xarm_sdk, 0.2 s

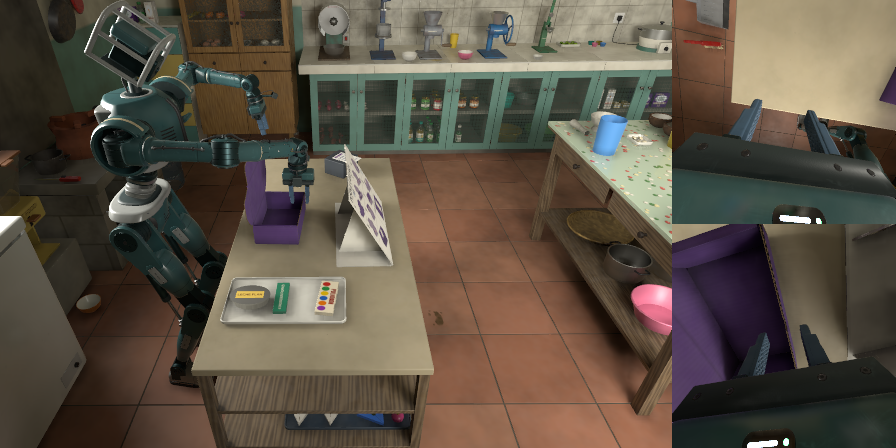R 546 -13 119, 0 -1 -100, 100 -2 0, 44. L 352 440 214, 20 -1 -98, -1 -100 1, 60. Base. Camera 734 -1469 980, -3 83 -55, 100 3 -1
right.set_servo_cartesian([546.1, -13.2, 119.2, -179.8, 0.5, 88.8])
right.set_gripper_position(339)
left.set_servo_cartesian([352.0, 439.6, 213.7, 179.7, -11.5, -0.3])
left.set_gripper_position(463)
base.move(0.0, 0.0, 0.0)

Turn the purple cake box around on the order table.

right.set_servo_cartesian([545.2, -13.4, 119.2, -179.8, 0.5, 88.8])
left.set_servo_cartesian([351.1, 439.4, 214.7, 179.7, -11.5, -0.3])
base.move(-0.1, -0.1, 0.0)
